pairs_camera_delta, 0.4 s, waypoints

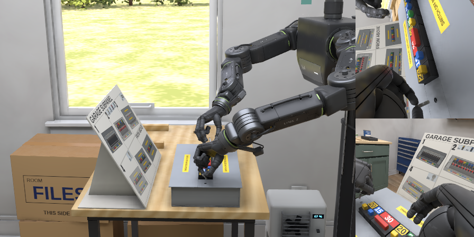R 101 64 1534, 5 94 -35, -95 -7 -32, 24, tips 12 21 104, 20 57 105, 5 57 105, -8 34 55, -18 33 50. L 66 158 1369, -46 89 -3, 46 21 -86, 0, tips 15 -29 90, 16 -46 92, 5 -37 56, -8 -35 50, -18 -34 46. Base. Camera 619, -1 -96 -27

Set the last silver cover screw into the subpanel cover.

R: position x=-1 y=+1 z=-2 rotation rx=-0.1 ry=+0.1 rz=+0.2 grip=+1 thumb thumb_x=+0 thumb_y=+0 thumb_z=+0 index index_x=+0 index_y=+0 index_z=+0 middle middle_x=+0 middle_y=+1 middle_z=+0 ring ring_x=+0 ring_y=+0 ring_z=-1 little little_x=+0 little_y=+0 little_z=+0 | L: position x=+0 y=+5 z=+2 rotation rx=-0.1 ry=+0.0 rz=-0.1 thumb thumb_x=+0 thumb_y=-2 thumb_z=-1 index index_x=+0 index_y=+2 index_z=-1 middle middle_x=+0 middle_y=+0 middle_z=+0 ring ring_x=-1 ring_y=-1 ring_z=-1 little little_x=+0 little_y=+0 little_z=+0 | base forward=+0 left=+0 turn_left=+0.0
